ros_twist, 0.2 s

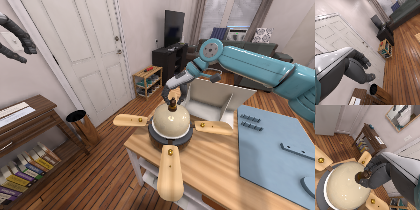R 538 -71 266, -1 0 -100, 8 100 0, 28, tips 15 25 124, 21 69 126, 4 68 125. L 507 388 467, 34 1 -94, -94 -5 -34, 26, tips 15 -26 124, 21 -68 125, 5 -68 125. Base. Head 0 39. Camera 173 -1 544, 78 0 -63, 0 -100 0

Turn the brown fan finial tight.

right_twist: {linear: {x: 0.006, y: -0.001, z: 0.003}, angular: {x: 0.01, y: -0.02, z: 1.59}}
right_gripper: {position: 0.028}
right_thumb: {thumb_x: 0.000, thumb_y: 0.000, thumb_z: 0.000}
right_index: {index_x: 0.000, index_y: 0.000, index_z: 0.000}
right_middle: {middle_x: 0.000, middle_y: 0.000, middle_z: 0.000}
left_twist: {linear: {x: 0.000, y: 0.000, z: 0.000}, angular: {x: 0.00, y: 0.00, z: 0.00}}
left_gripper: {position: 0.026}
left_thumb: {thumb_x: 0.000, thumb_y: 0.000, thumb_z: 0.000}
left_index: {index_x: 0.000, index_y: 0.000, index_z: 0.000}
left_middle: {middle_x: 0.000, middle_y: 0.000, middle_z: 0.000}
cmd_vel: {linear: {x: 0.000, y: 0.000}, angular: {z: 0.00}}
head: {pan: 0.00, tilt: 0.00}
